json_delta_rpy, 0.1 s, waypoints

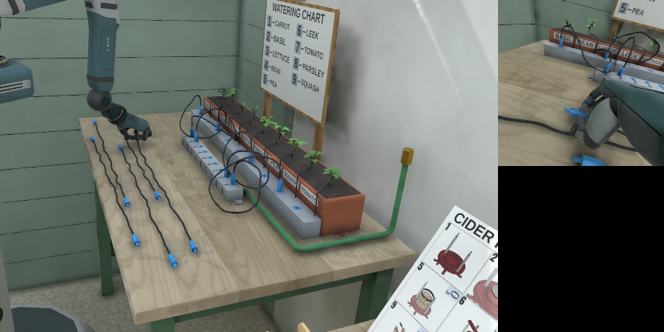R 520 -86 835, 32 33 -88, 68 -74 -3, 1, tips 18 34 106, 19 58 107, 6 44 64. Base. Camera -662 -1162 1427, 81 43 -39, 49 -87 6

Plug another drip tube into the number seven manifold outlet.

{"arm": {"position": {"x": -3.5, "y": -12.1, "z": 39.5}, "rotation": {"roll": 0.3, "pitch": 0.0, "yaw": 0.1}, "grip": 0.00, "thumb": {"thumb_x": 0.0, "thumb_y": 5.5, "thumb_z": -3.0}, "index": {"index_x": 0.6, "index_y": -5.5, "index_z": -2.1}, "middle": {"middle_x": 0.0, "middle_y": 0.5, "middle_z": -1.3}}}
